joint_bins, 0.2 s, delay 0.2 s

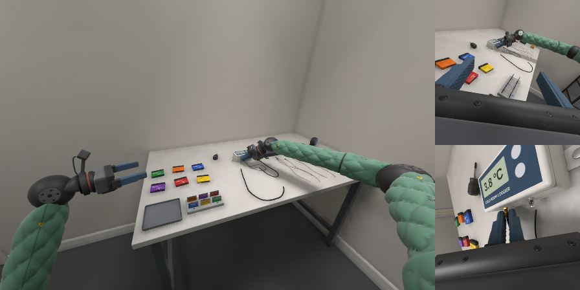R joints 79 59 -85 84 -61 43 16, 941 -385 37, 45 63 -63, 5 -73 -69, 7. L joints 22 25 0 133 -99 67 -10, 644 150 227, 44 -90 -8, -89 -44 14, 110. Torso joints 529. Camera 149 -23 523, 89 -21 -41, -23 -97 0

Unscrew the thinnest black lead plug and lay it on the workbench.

147 121 107 137 75 146 157 1 128 128 128 128 128 128 128 255 128
